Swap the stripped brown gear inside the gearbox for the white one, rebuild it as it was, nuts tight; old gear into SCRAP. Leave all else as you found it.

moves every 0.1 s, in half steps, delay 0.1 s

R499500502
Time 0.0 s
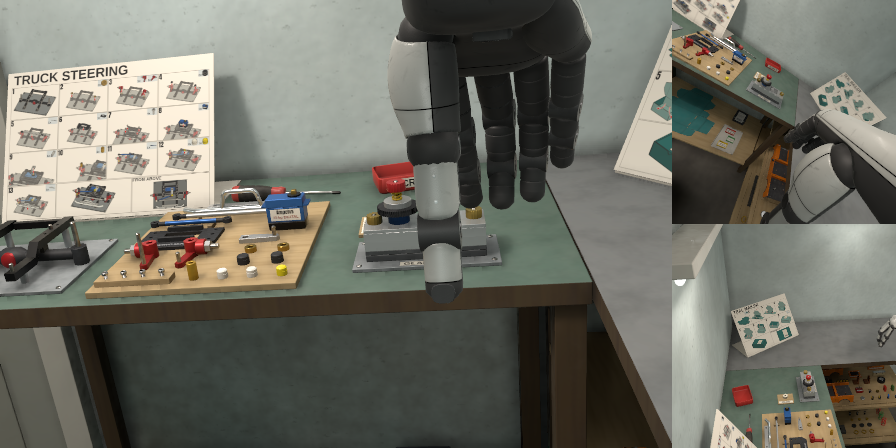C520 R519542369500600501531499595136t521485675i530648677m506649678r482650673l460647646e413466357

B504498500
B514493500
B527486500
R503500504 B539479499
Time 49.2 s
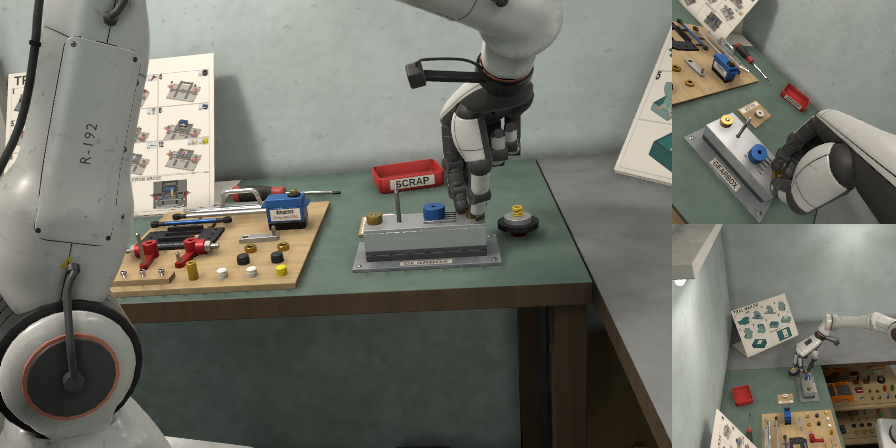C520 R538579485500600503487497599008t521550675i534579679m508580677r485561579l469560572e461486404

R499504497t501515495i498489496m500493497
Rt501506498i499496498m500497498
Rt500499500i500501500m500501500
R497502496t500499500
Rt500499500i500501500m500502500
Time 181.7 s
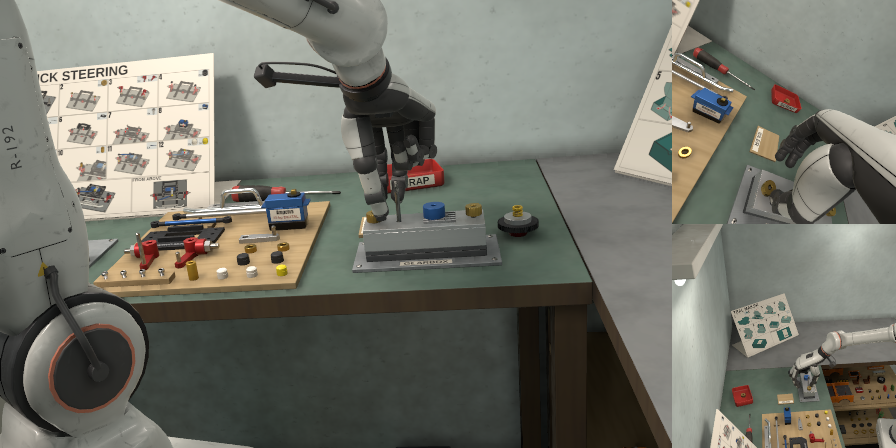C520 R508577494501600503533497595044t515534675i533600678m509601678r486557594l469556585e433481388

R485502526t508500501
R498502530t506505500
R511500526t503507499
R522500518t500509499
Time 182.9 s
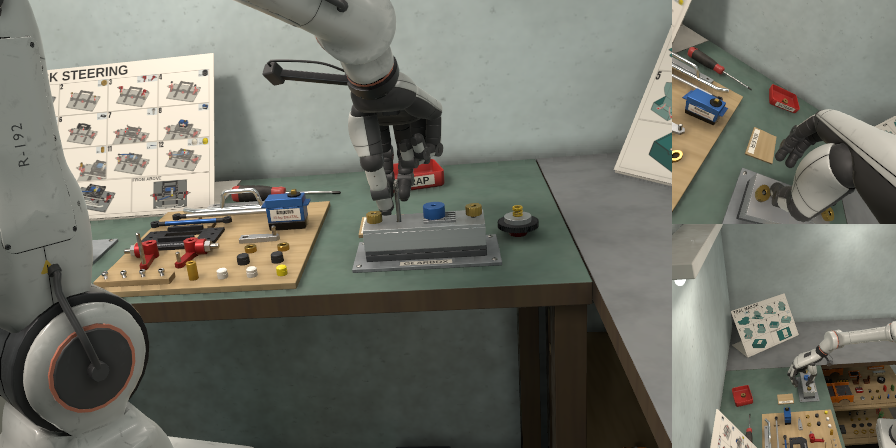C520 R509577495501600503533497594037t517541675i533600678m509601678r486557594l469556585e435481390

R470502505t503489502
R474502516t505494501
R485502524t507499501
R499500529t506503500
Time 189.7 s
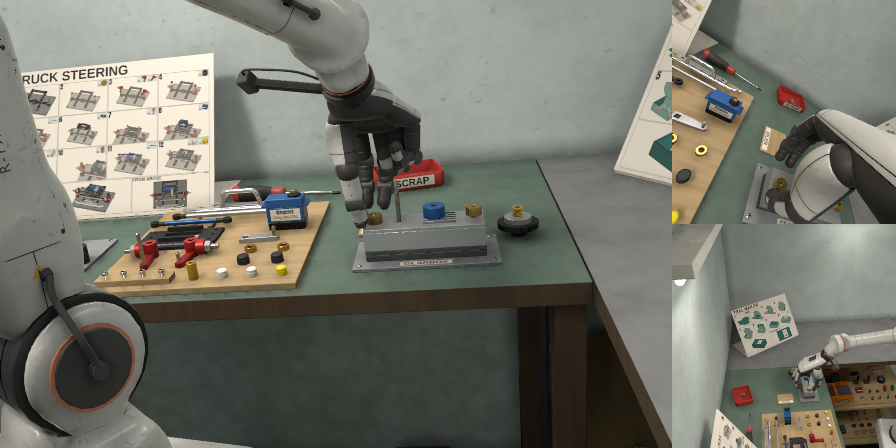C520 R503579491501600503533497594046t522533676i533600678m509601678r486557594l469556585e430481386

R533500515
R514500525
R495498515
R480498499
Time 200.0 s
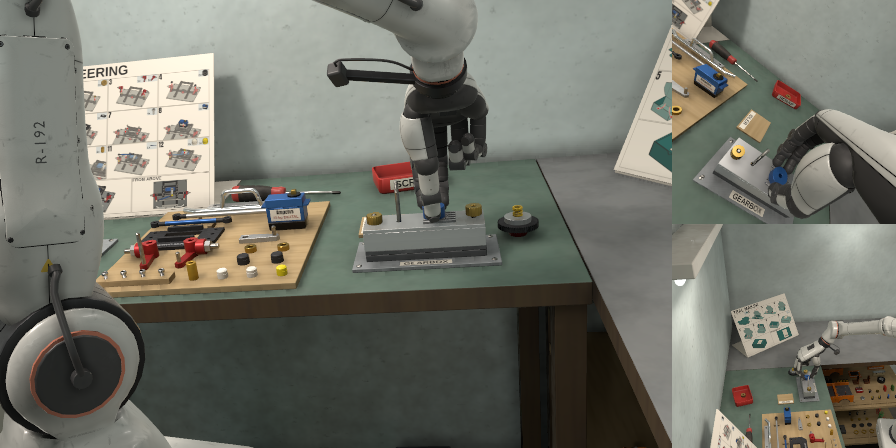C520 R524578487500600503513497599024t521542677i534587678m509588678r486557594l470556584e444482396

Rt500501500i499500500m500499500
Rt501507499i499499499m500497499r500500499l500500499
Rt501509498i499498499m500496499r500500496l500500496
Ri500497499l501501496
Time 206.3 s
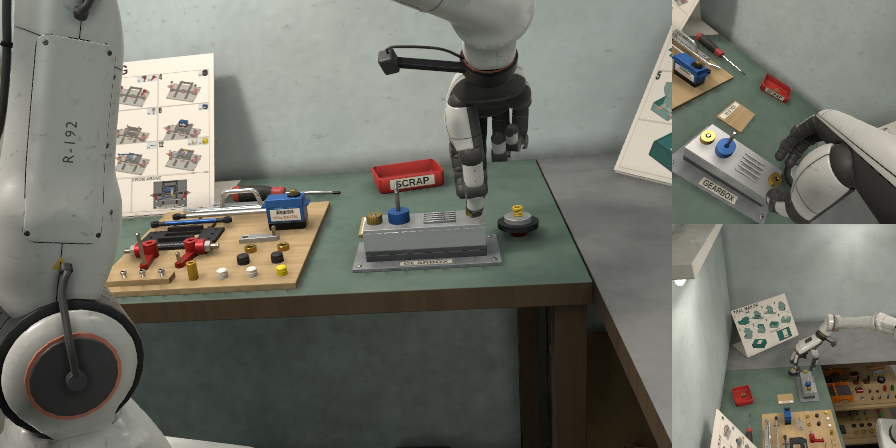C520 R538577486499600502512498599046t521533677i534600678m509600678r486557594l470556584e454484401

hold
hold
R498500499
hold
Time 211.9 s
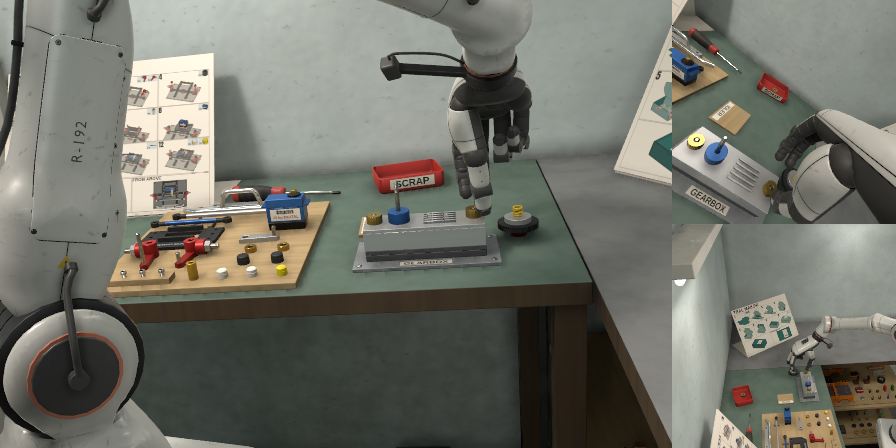C520 R539578491501600503512497599047t513532676i534600678m509600678r486557594l469556585e456485403

R485502526t509502500
R497502528t507506500
R511502526t504510499
R522500518t500511499
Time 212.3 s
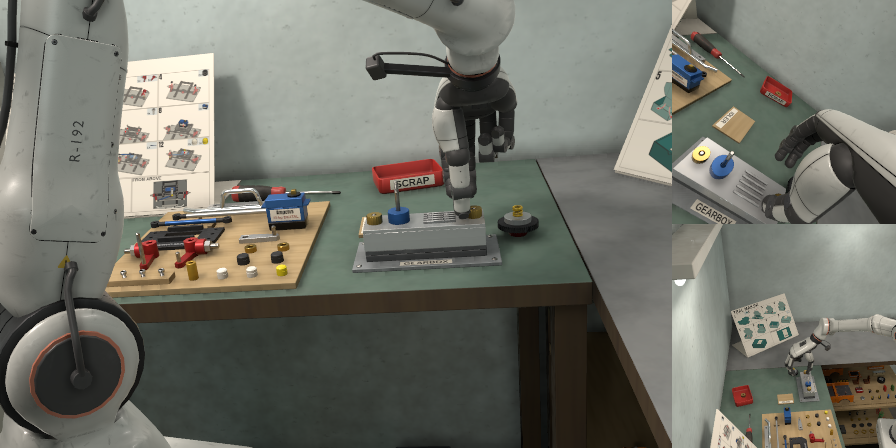C520 R536578495500600502513498599055t524523678i534600678m509600678r486557594l469556585e455485404

R529500506t496511498
R532500494t492512498
R530500481t489509499
R519500472t486501500
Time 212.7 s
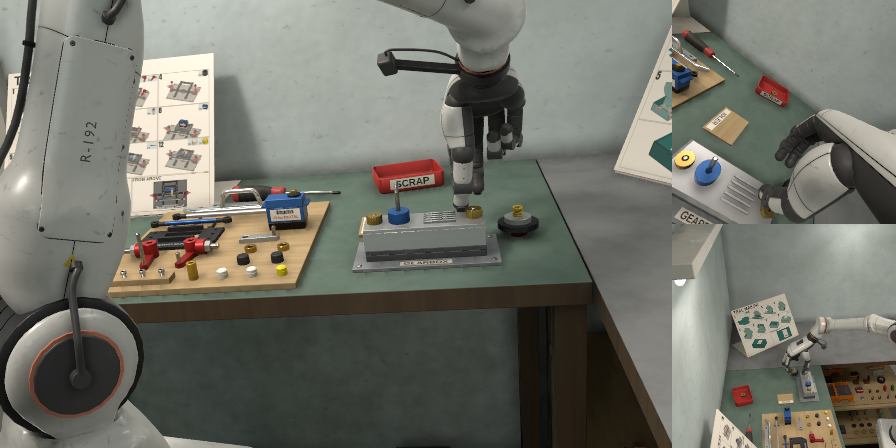C520 R540578497499600502513498599041t533537675i534600678m509600678r486557594l469556585e459486406

R502502470t489496501
R488502471t491490502
R474502480t496488502
R470502489t501487502
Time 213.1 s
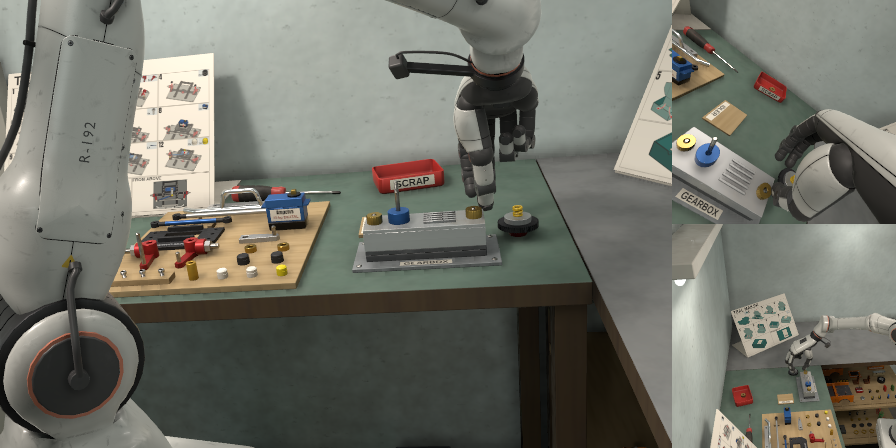C520 R542578492500600503513497599035t515543674i534600678m509600678r486557594l469556585e458485404

R471504499t506486503
R473506509t508490502
R474506516t511494502
R478504507t510500501
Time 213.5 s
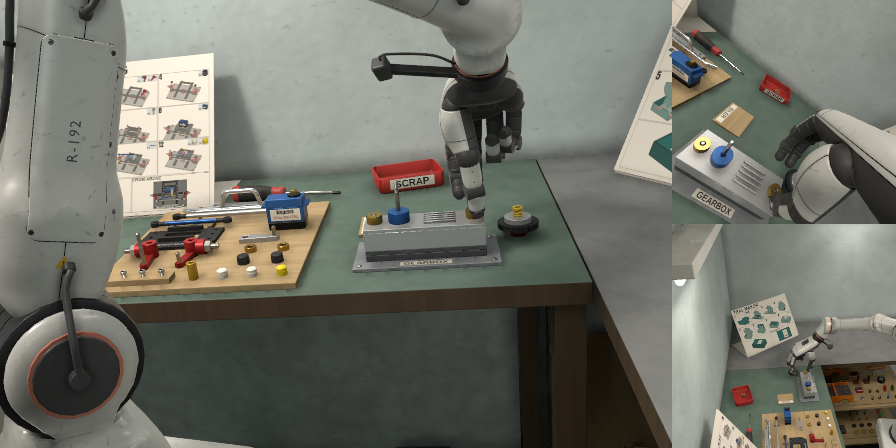C520 R537578491501600502512497599051t514527677i534600678m509600678r486557594l469556585e454484402

R485500486t506504500
R498496472t501505499
R511496474t500505499
R518494482t498504499
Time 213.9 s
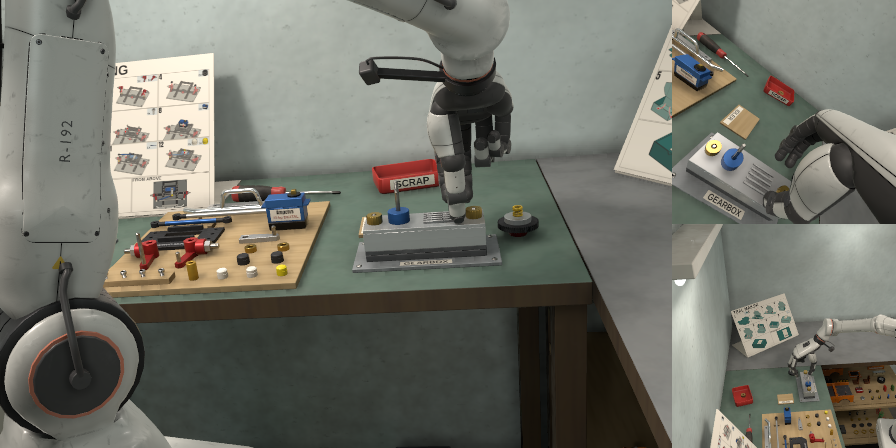C520 R534578489501600503513497599049t524529677i534600678m509600678r486557594l469556585e452483401

R519494485
R514496489t499501500
R507498495
hold
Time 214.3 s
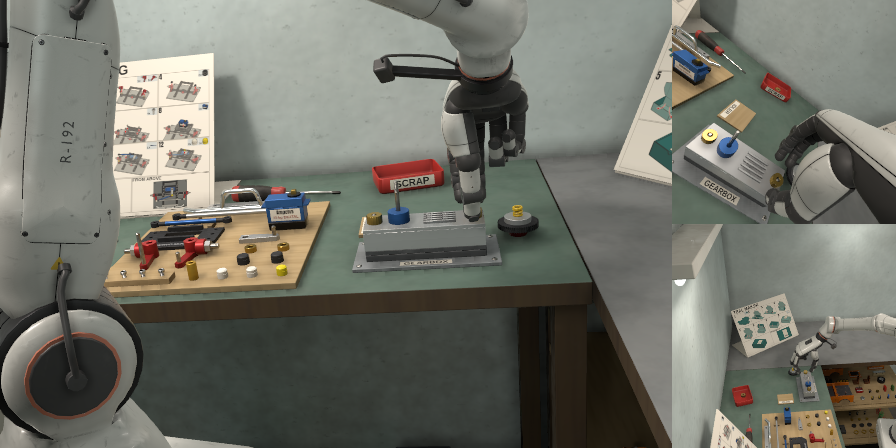C520 R538578486500600503513497599046t522533676i534600678m509600678r486557594l469556585e454484401

hold
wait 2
R498496499
hold
hold
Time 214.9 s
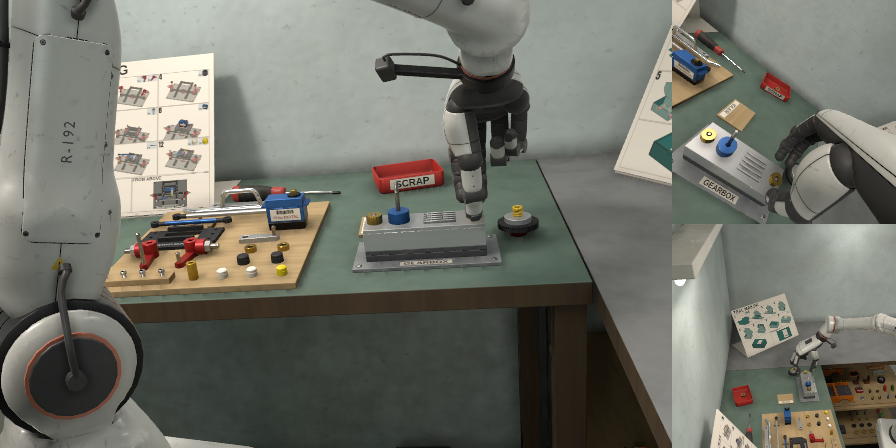C520 R538577486500600503513497599045t522533677i534600678m509600678r486557594l469556585e454484401

hold
R519504507
R537506515
R530506524
R508502529
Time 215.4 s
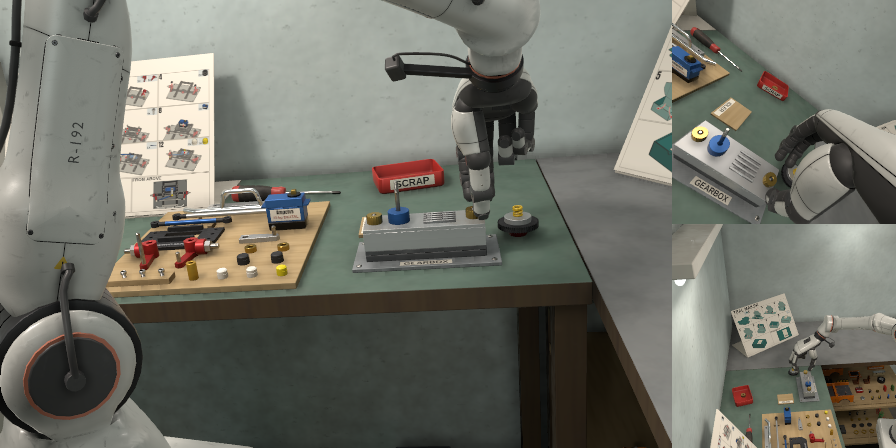C520 R542578488500600503512497599045t522533677i534600678m509600678r486557594l469556585e458485403

R488498514
R480498494
R474498489
R474500494
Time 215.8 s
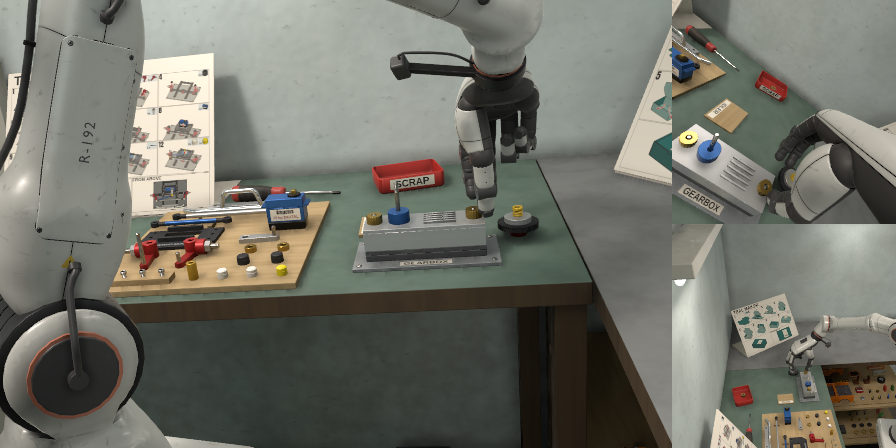C520 R542578491501600502512498599046t519532677i534600678m509600678r486557594l469556585e458485404

R472500502t505501500
R473502509t506502500
R477500515t506504500
R477500515t507507500
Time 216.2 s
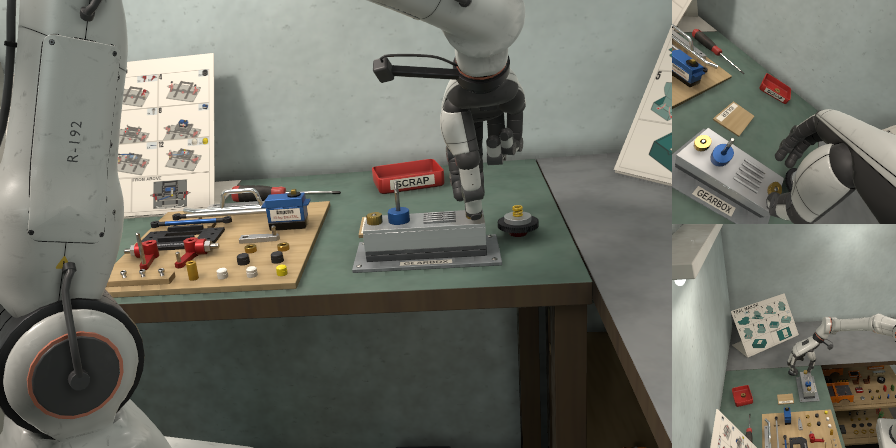C520 R537578491501600502512497599050t518528677i534600678m509600678r486557594l469556585e455484402

R484500496t504507500
R492500476t501504500
R513498471t498499500
R533500474t496494500
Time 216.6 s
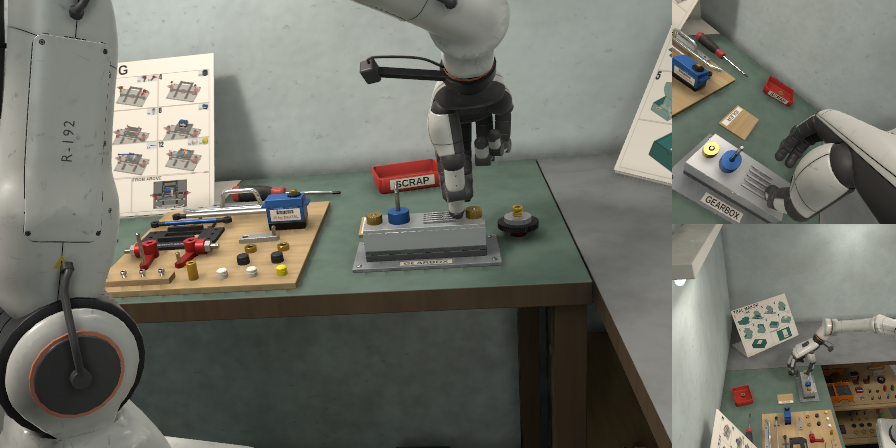C520 R534578490501600503513497599040t525538676i534600678m509600678r486557594l469556585e452483401

R544502489
R543500504
R526498520
R508498529
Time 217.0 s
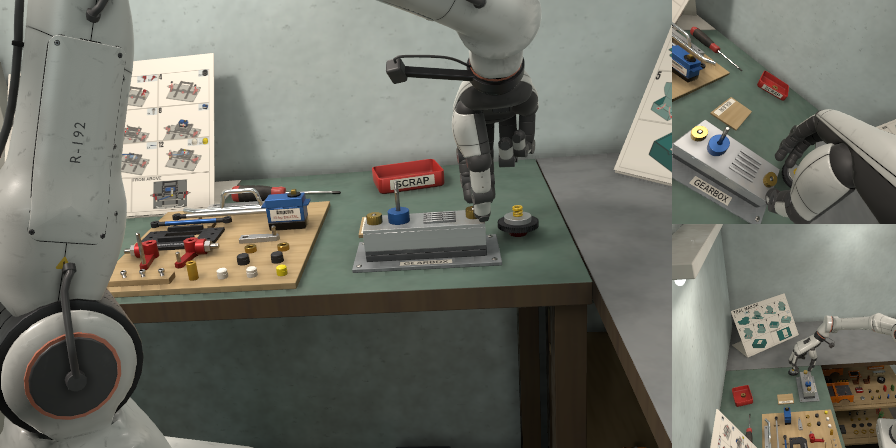C520 R542579488500600503512497599046t521533676i534600678m509600678r486557594l469556585e458485403

R490498515
R480498494
R474498489
R474500494t503502501
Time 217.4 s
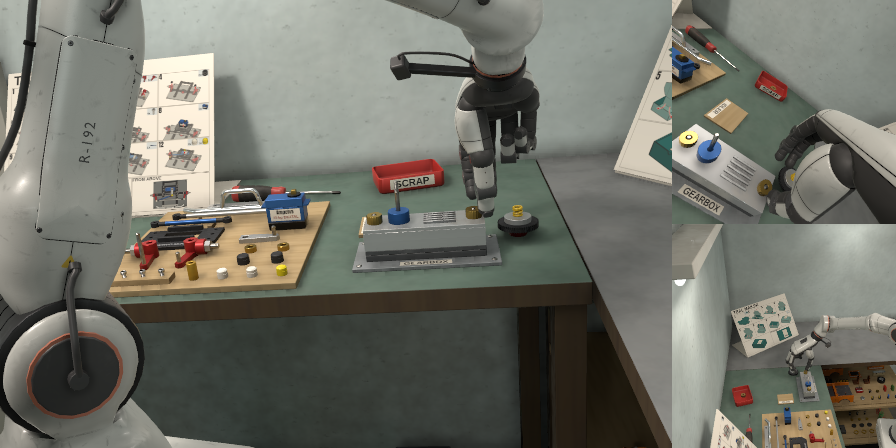C520 R542578491500600502512498599047t519532676i534600678m509600678r486557594l469556585e458485404

R474500502t505502501
R474500507t506503500
R475500514t506505500
R476500517t506507499
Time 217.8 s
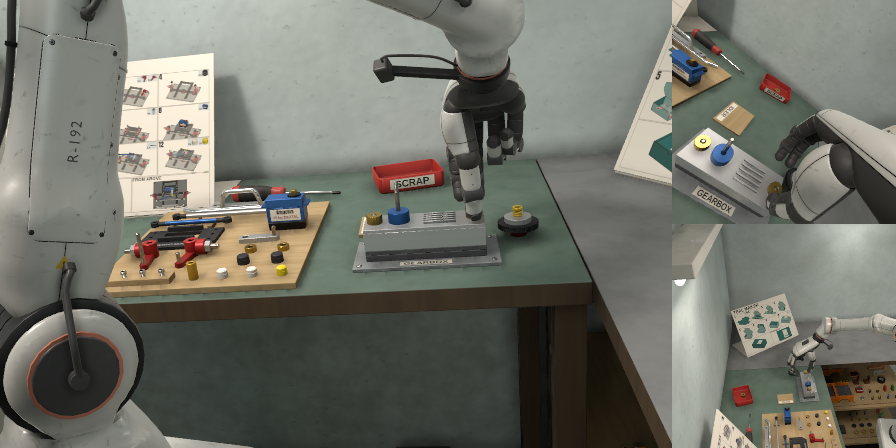C520 R537578490501600502512497599050t518528677i534600678m509600678r486557594l469556585e455484402

R485500499t502506499
R492498476
R506494471t498499500
R516494477
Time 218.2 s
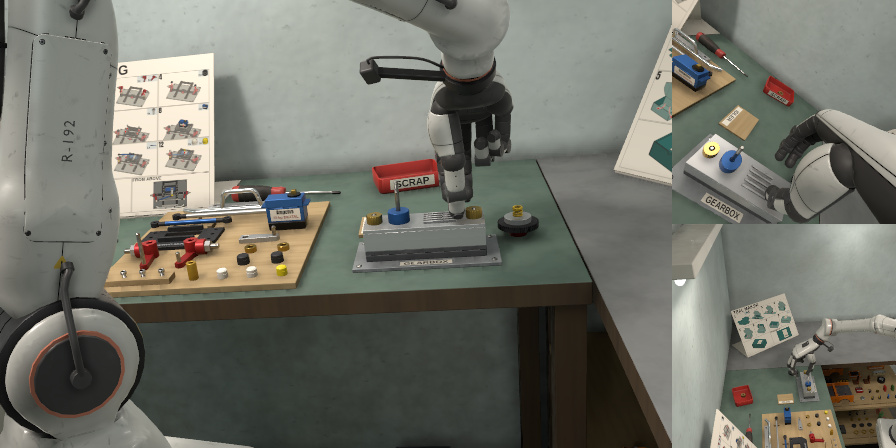C520 R534578490501600503512497599040t524538676i534600678m509600678r486557594l469556585e452483401

R520496483t497496501
R518496487
R511496492
hold
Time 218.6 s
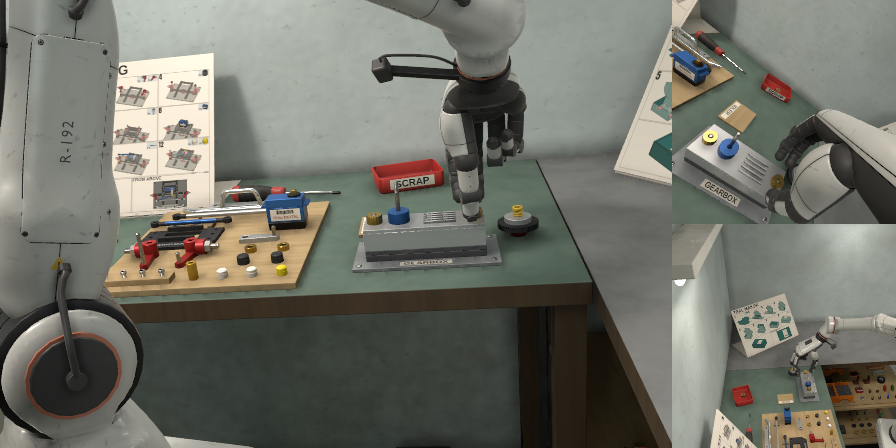C520 R538578486500600503513497599046t521532677i534600678m509600678r486557594l469556585e453484401

hold
R499498497500484500500t500505500i500497500m500497500
R498500495500468500500t500507500i500495500m500495500
R501502494500466500500t500507500i500495500m500495500
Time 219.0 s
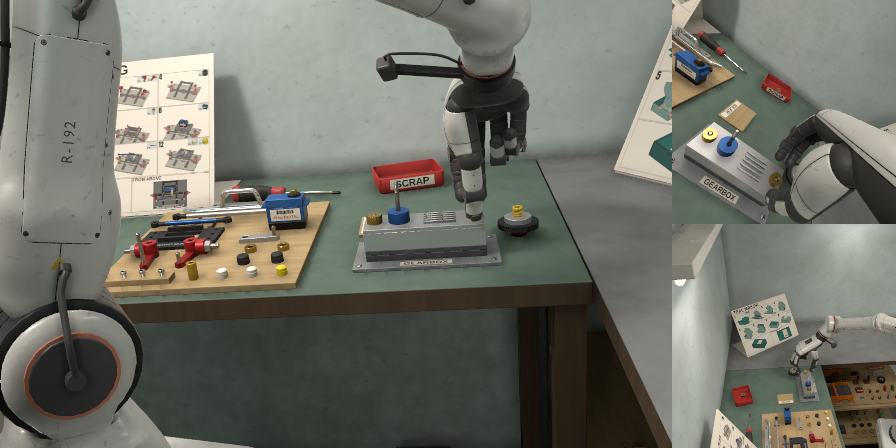C520 R538577486500600503508497600044t521534677i534599678m509599678r486557594l469556585e455484401

R500504496499472502500i500495500m500495500
R499508497499482502500t500504499i500498500m500498500r500500499
R499510497t500501500i500498500m500498500
R499506497500498500500
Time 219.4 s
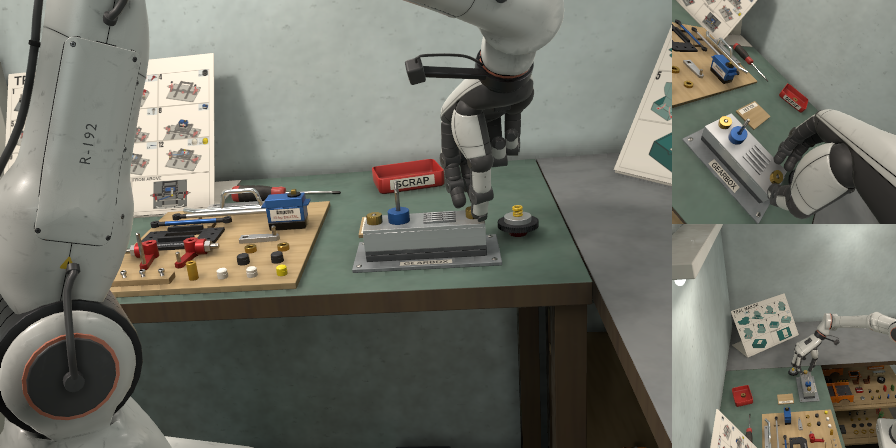C520 R538578485500600503488497599031t521540677i534593678m509593678r486557594l469556585e461486404

Rt500499500
R498502499
Rt500498500
Rt500502500i500497500m500497500
Rt500504500i500495500m500495500r500500501
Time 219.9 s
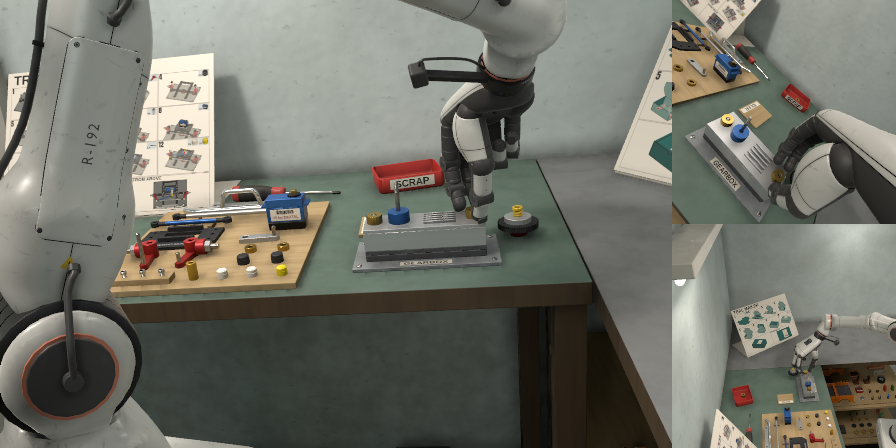C520 R538579485500600502486497599028t521542676i534592678m509592678r486557593l469556585e461486404

Ri500495500m500495500
Rt500505500i500495500m500495500
Rt500505500i500495500m500495500
Rt500506500i500495500m500495500
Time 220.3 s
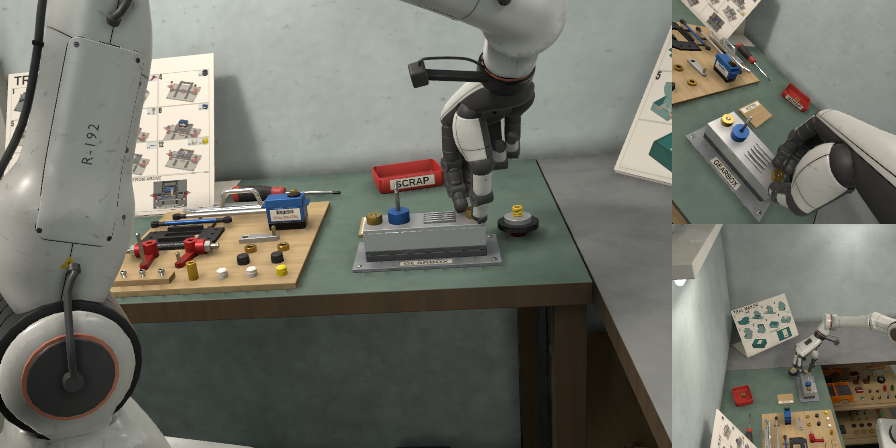C520 R538579485500600502486498599020t522544677i534585678m509585678r486557594l469556585e461486404

Rt500507500i500495500m500494500
Rt500508499i500499499m500500499
Rt500507498i499498499m500497498
Rt500509497i499496499m500495498r500500498l501500498
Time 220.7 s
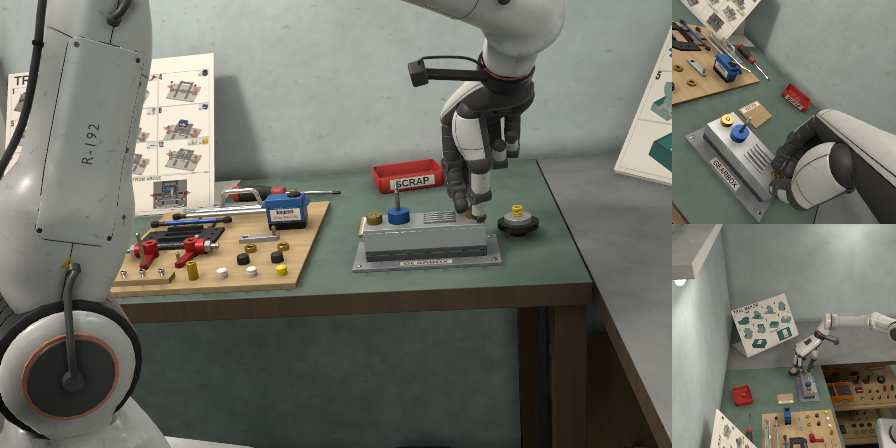C520 R538579485500600502486498599013t522548678i534582678m509583678r486557594l469556585e461486404

R498502499502504501500i499494499r500500496l501500497
R498504499502524501500t501510497m499495498r500500496l501500496
R498504499501544498500t501511497i499495498m499494498r500500496l500500497
R496504500501556498500t502512497i499494498r500501497l500501497
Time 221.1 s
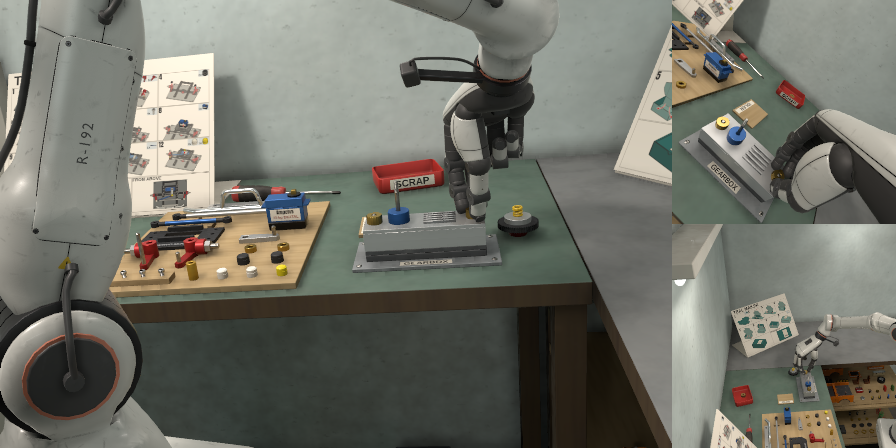C520 R538579485499600502498498600010t520549677i534581678m509581678r486557590l470556581e459486403

R496504500501562498500m500494498r499501497l500501497
R498504499501560498500t506513496m500493496r499501497
R498504499501552498500t507514496i498495498m500492496r499501497
R498504499501544498500t508516496i498494498m499490496l500500499
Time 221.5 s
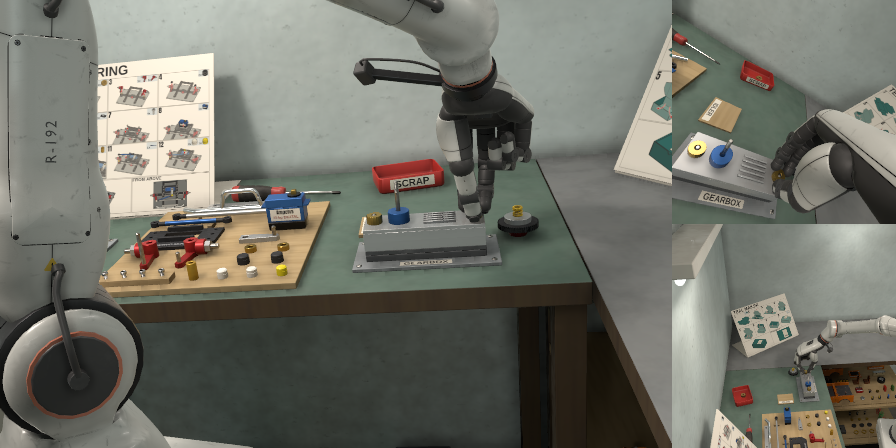C520 R538579485500600502540498591009t517550676i534580678m509583678r486558586l469557578e448482398

R498504499499540497500t509517496i498493498m499489496r500501498l500501498
R498504499499540497500t510518495m499488495r500501498
R498504499501540498500i498492497
R498504499501540498500t511519494i498492497m499487494r500501499l501500499
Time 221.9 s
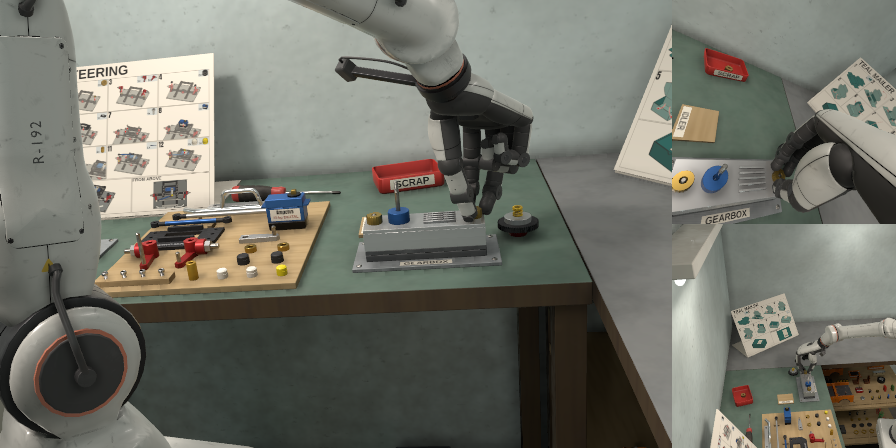C520 R537579485501600502563498578009t516550676i534579678m509583679r486559584l469558576e443481396

R498502499501534498500t512520494i497491497m499486494r500501499
Rt513522493r500501498l501500499
R498502499498508499500
Rt515524492i497490496m500485493r500501498l500501499
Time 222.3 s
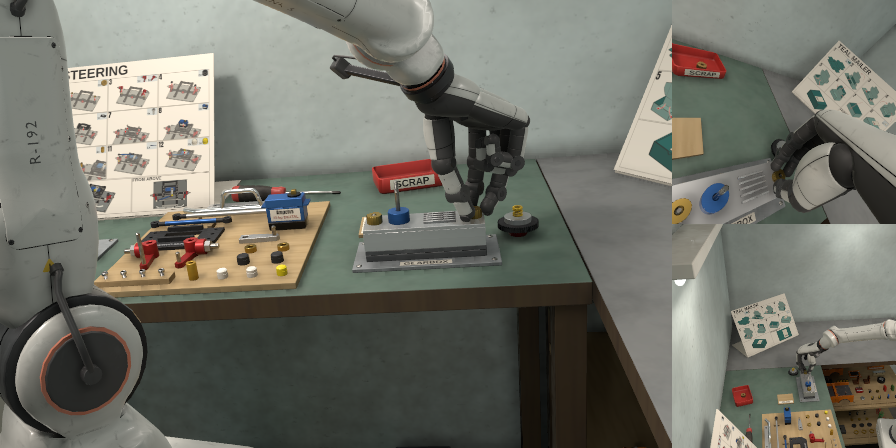C520 R537579485502600502578497562009t515551676i534579678m508583679r486560582l469558575e440481395

R501502498500502500500
Rt515525491i497488495m500484492l500501499
hold
R498502499t510517495i498492497m499490495
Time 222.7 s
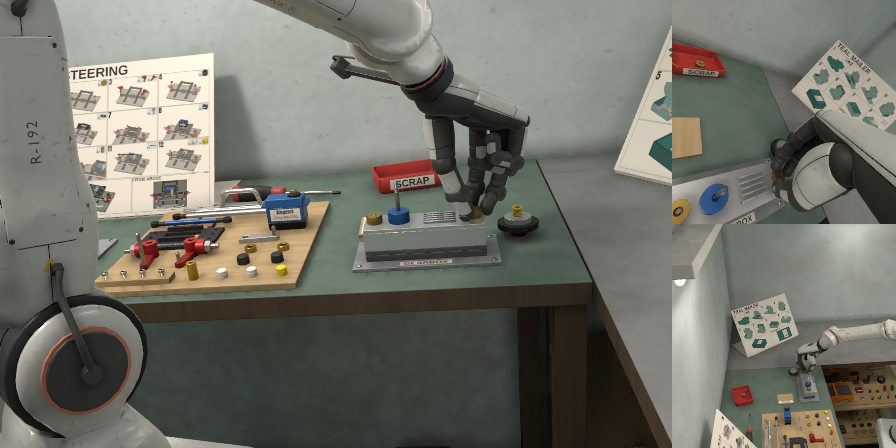C520 R538579485502600502578497562009t517550676i534579678m509582678r486560581l469559573e440481395

Rt502504499i499498499m499498499
R498500499t500499500i500501500m500501500l500500501
Rt500498500i499502500m500501500
Rt501498500i499502500m500501500
Rt501498500i500502500m500502500
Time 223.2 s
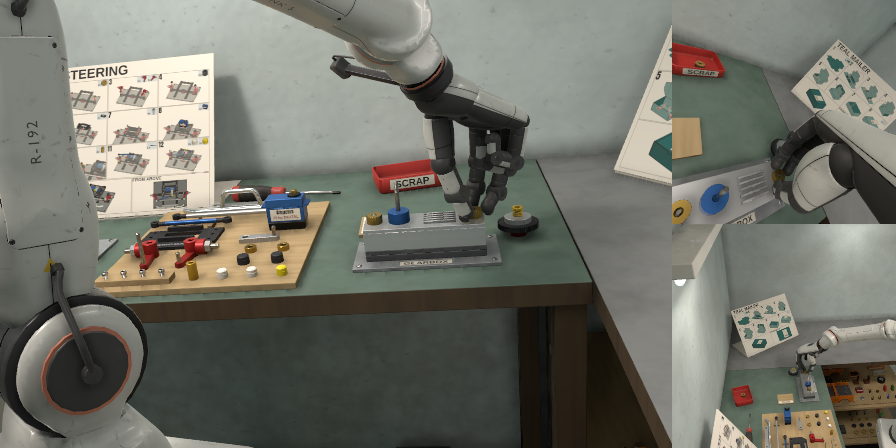C520 R537579485502600502579497562013t516549676i535581678m509584679r486560581l468559574e440481395

Rt502494500i500508500m500506499r500499502l501498502
R498498499t504490500i500512500m500509499r500498506l501498505
R498492499t505490500i499509500m500506499l501497507
R496472500500496500500t504494500i499503500m500502500
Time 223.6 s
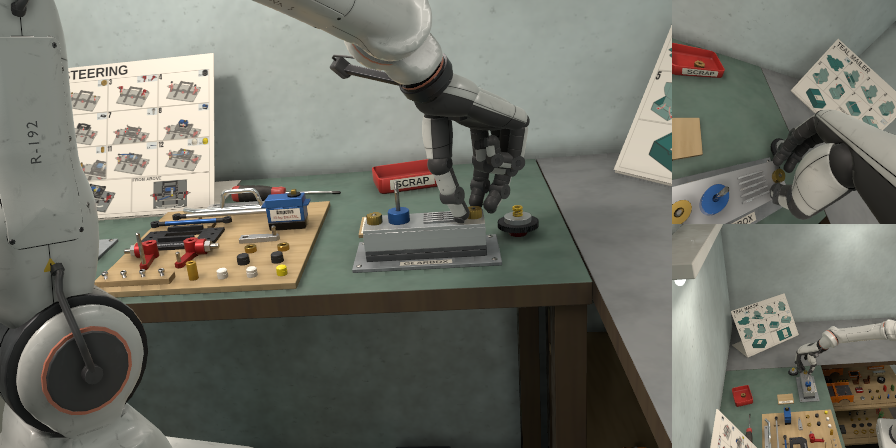C520 R537579485502600502579497561030t519541676i534592678m509592678r486559585l469557578e440481395

R489458499500486500500t502501500i500499500r500500503l501498504
R478464500500472500500m500499500l501500503
R467474503500460500500t500503500r500500503
R461480505499454502500r500500503l500500502
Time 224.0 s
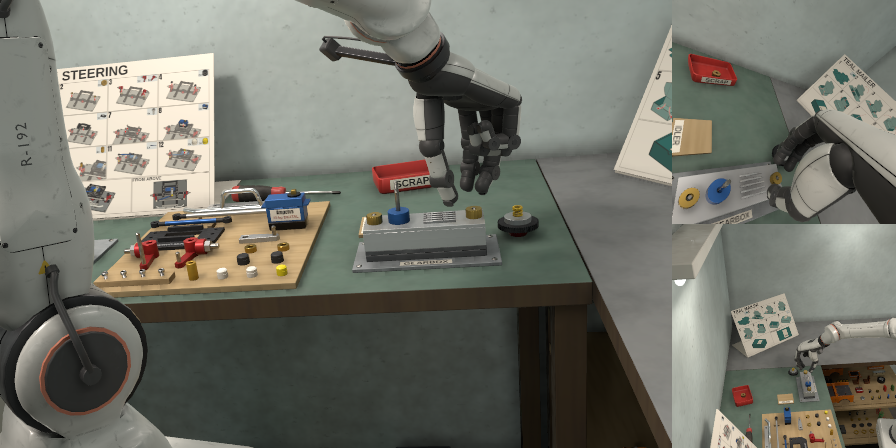C520 R535573485502600502572497570032t522539676i534592678m509593678r486558589l470555583e438481393

R460484504501452503500r500500503
R458486503501448503500r500499502
R455484504501446503500r500499502l501500500
R450482506501440503500
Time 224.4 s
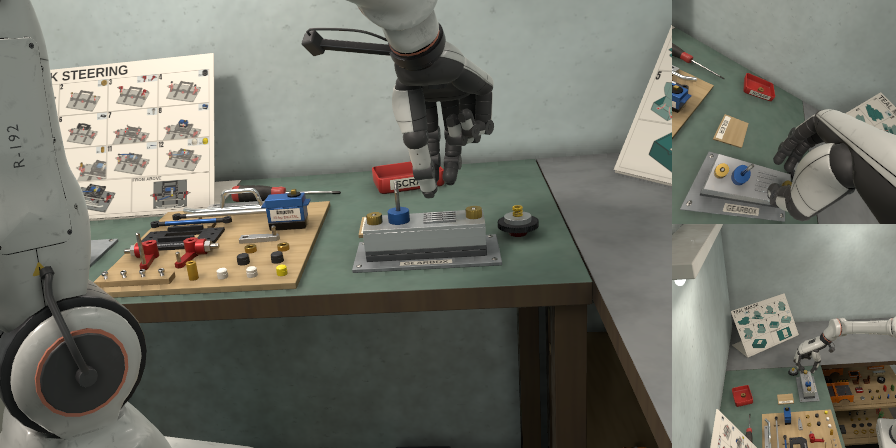C520 R525569486502600502537498593030t522540676i534592678m509592678r486558593l469555585e436481391

R445482506501434503500
R441482506500428504500
R438480507498424504500
R445488506498432504500
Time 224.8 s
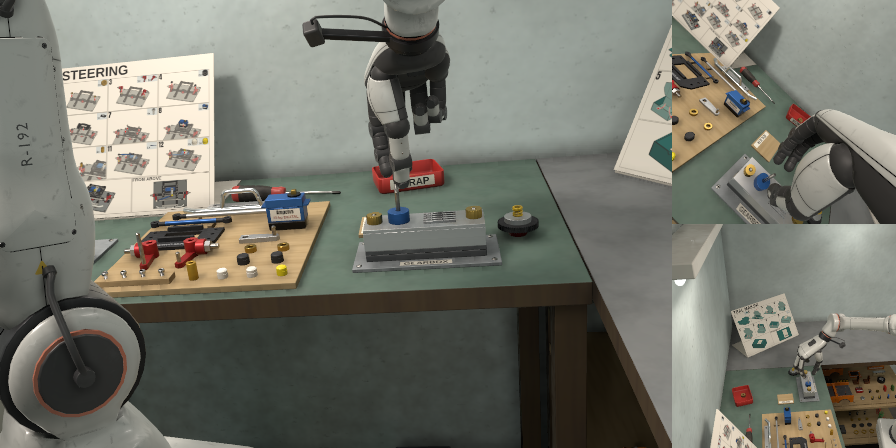C520 R512564488501600503486498599030t522540676i534592678m509592678r486557594l470555585e439481393

R459504506500448504500
R476528503500470504500
R488552501498486504500
R496560498
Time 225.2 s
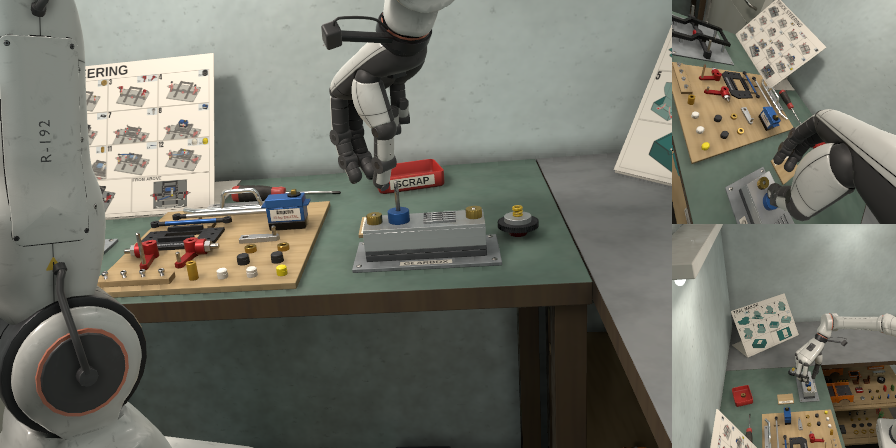C520 R504567489500600503454497589030t522540676i534592678m509592678r486557594l470555585e444482398

R499554497
R499540497
R499528497
R498514499
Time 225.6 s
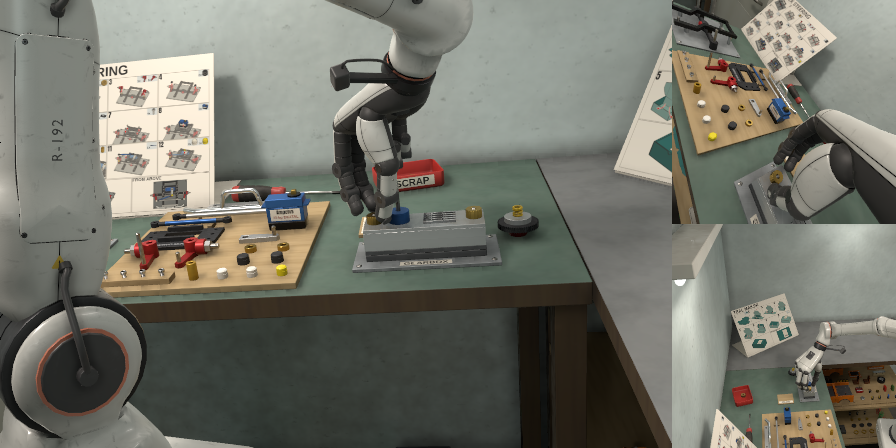C520 R504578489499600502453498588030t522540676i534592678m509592678r486557594l470555585e448482400

hold
hold
Rt500500501i500499500m500499500
Rt500503500i500495500m500495500
Rt500504500
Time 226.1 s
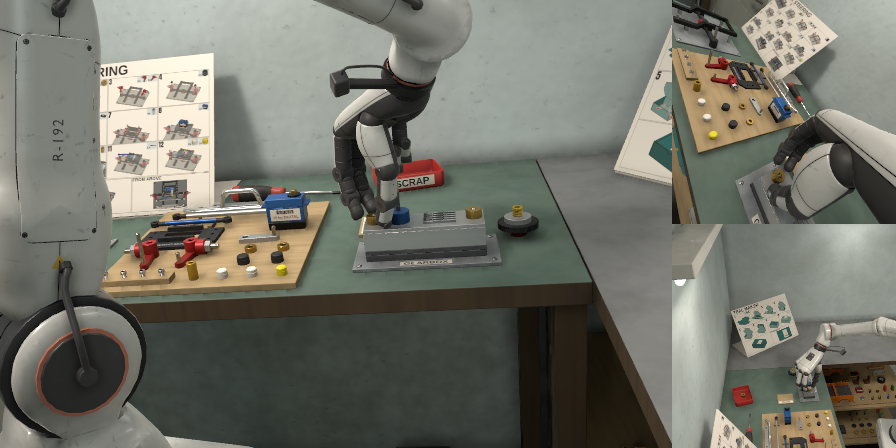C520 R504579489499600502454498589029t522540677i534591678m509592678r486557594l470555585e448483400

Rt500505500i500495500m500495500
Ri500495500m500495500
Rt500505500i500495500m500495500
Rt500505500i500495500m500495500
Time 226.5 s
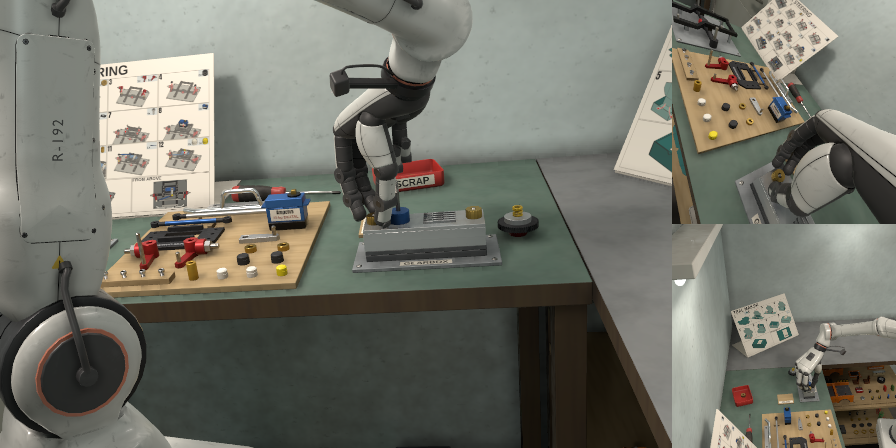C520 R504579489499600502453498589019t522544677i534584678m509584678r486557594l470555585e448483400

Rt500506500i500495500m500495500
Rt500506500i500495500m500501500
Rt500503499i499498499m500498499
Rt501512496i498495498m500493497r500500498l500501498
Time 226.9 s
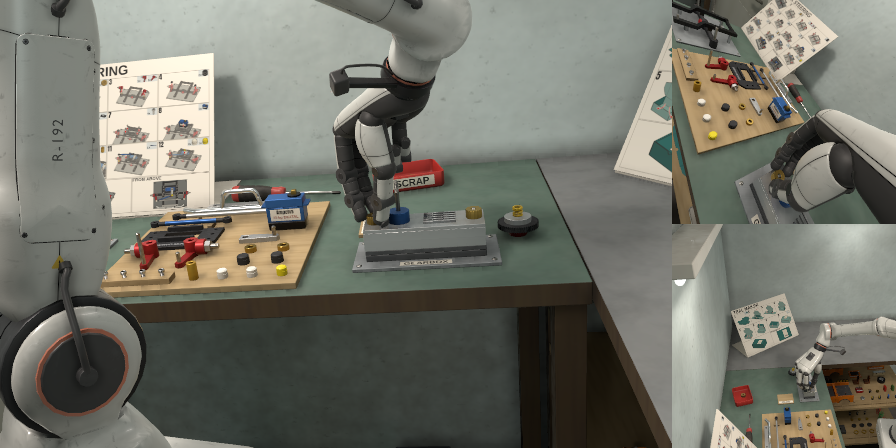C520 R504579489499600502453498588012t522547678i535580679m509583678r486557594l470555585e448483400

Rt502521493i498491496m499489495r500500496l501500496
Rt502526491i498488495m499487494r500500496l501501496
R498502499500512500500t502525491r500500496l501501496
R498504499500530500500i497489496r500500496l501501496
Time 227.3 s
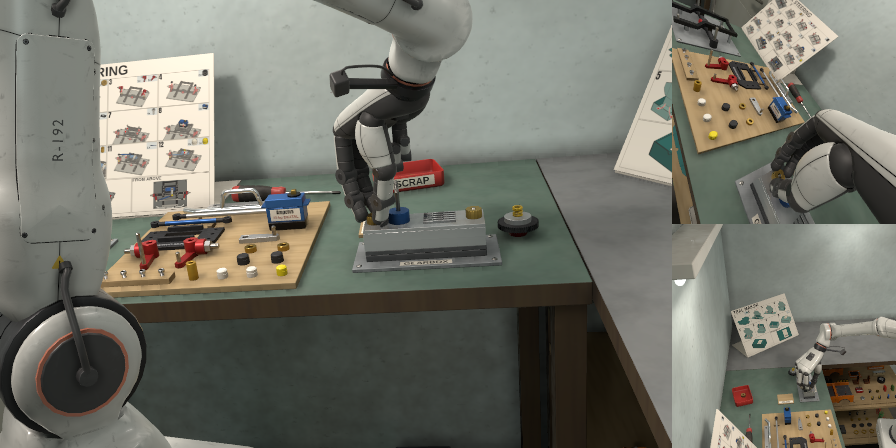C520 R504579489499600502455498589008t521549676i534579677m508580677r486557589l470556581e448483400

R498504499502546501500r500501496
R498504499503560499500t504524492r499501496l500501497
R498504499501560498500t506524492r499501496l500501497
R500502500501550498500t509524492m499486494r499501496l500501497
